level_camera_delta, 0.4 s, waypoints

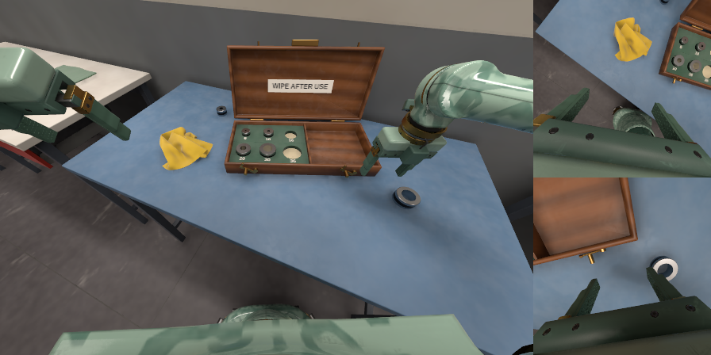R 297 352 290, 0 100 3, 100 0 -3, 82. L -292 182 228, -1 94 34, 100 -1 4, 110. Base. Camera 444, 0 80 60, 100 0 0

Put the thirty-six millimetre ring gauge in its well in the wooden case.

R581515471495500500499 L500500500500500500500 B500500500
